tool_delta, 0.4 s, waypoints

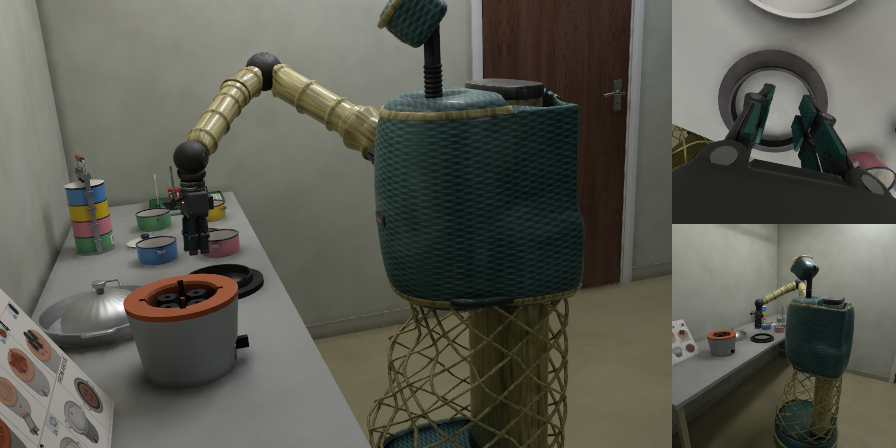R -405 512 1691, -7 100 -4, -49 0 87, 34. Base. Camera 639, -2 27 96, 100 8 0

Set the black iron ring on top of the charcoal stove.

R472576541501492472500 B500500500
